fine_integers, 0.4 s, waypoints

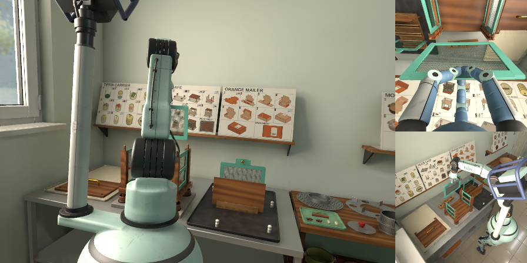R 536 196 484, 20 -1 -98, 48 87 9, 0, tips 0 -6 145, 5 3 145, -11 7 146. Base. Camera -627 -283 533, 96 25 -14, 26 -97 5
53555,19560,48351,7393,28519,629,26,0,-582,14510,534,283,14518,-1063,664,14626,0,0,0

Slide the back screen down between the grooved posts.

53461,19854,47450,7388,28564,714,1796,0,1237,13278,-1830,-1025,12571,1520,-876,12641,0,18,0
